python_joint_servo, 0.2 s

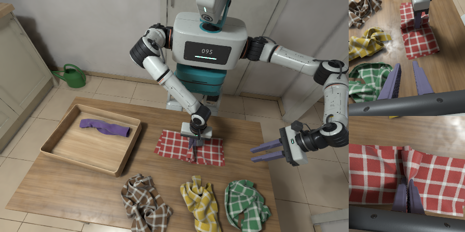R joints 111 1 -129 85 -60 57 69, 457 0 14, 0 0 -100, -3 -100 0, 4. L joints 107 52 -110 75 -44 77 -76, 531 239 161, -1 -57 -82, -100 3 0, 29. Torso joints 304. Base. Camera 869 -77 800, -59 -3 -80, -14 99 6
right.servo_j([1.943, 0.012, -2.256, 1.482, -1.050, 0.989, 1.203])
right.gripper.move(0.004)
left.servo_j([1.876, 0.910, -1.917, 1.310, -0.776, 1.339, -1.323])
left.gripper.move(0.029)
torso.move(0.304)
base.move(0.000, 0.000, 0.000)

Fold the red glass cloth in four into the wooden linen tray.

right.servo_j([1.942, 0.010, -2.261, 1.488, -1.056, 0.977, 1.213])
right.gripper.move(0.001)
left.servo_j([1.875, 0.909, -1.917, 1.307, -0.775, 1.340, -1.324])
